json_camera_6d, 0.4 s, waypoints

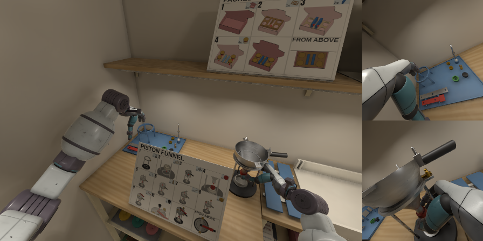R 327 265 720, -78 19 60, 48 -45 76, 39, tips 22 28 153, 30 88 155, 6 87 154. L -254 48 816, -6 85 52, -13 51 -85, 119, tips 22 30 142, 30 -146 143, 5 -146 144. Base. Camera 696, 0 -85 -52
{"right": {"position": [0.327, 0.265, 0.720], "rotation": [-0.413, -0.873, -0.260, 0.475, -0.450, 0.756], "gripper": 0.039, "thumb": [0.022, 0.028, 0.153], "index": [0.030, 0.088, 0.155], "middle": [0.006, 0.087, 0.154]}, "left": {"position": [-0.254, 0.048, 0.816], "rotation": [0.989, 0.125, -0.080, -0.133, 0.513, -0.848], "gripper": 0.119, "thumb": [0.022, 0.030, 0.142], "index": [0.030, -0.146, 0.143], "middle": [0.005, -0.146, 0.144]}, "base": [0.000, 0.000, 0.000]}

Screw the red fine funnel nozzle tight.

{"right": {"position": [0.324, 0.265, 0.719], "rotation": [-0.329, -0.927, -0.180, 0.707, -0.368, 0.604], "gripper": 0.039, "thumb": [0.022, 0.029, 0.153], "index": [0.030, 0.088, 0.155], "middle": [0.006, 0.087, 0.154]}, "left": {"position": [-0.254, 0.048, 0.818], "rotation": [0.989, 0.126, -0.079, -0.133, 0.512, -0.849], "gripper": 0.119, "thumb": [0.021, 0.030, 0.141], "index": [0.030, -0.146, 0.143], "middle": [0.005, -0.146, 0.144]}, "base": [0.000, 0.000, 0.000]}
